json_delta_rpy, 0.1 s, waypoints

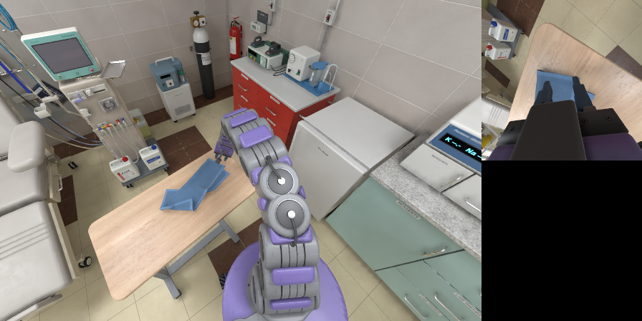R 695 -34 928, 33 14 -93, -47 -83 -29, 42. Base. Head -22 52. Camera 45 111 1747, 57 -23 -79, -38 -93 0

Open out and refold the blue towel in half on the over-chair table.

{"arm": {"position": {"x": -14.1, "y": 20.6, "z": 1.7}, "rotation": {"roll": 0.0, "pitch": 8.9, "yaw": -4.0}}, "base": {"forward": -0.1, "left": -0.3, "turn_left": -0.1}}
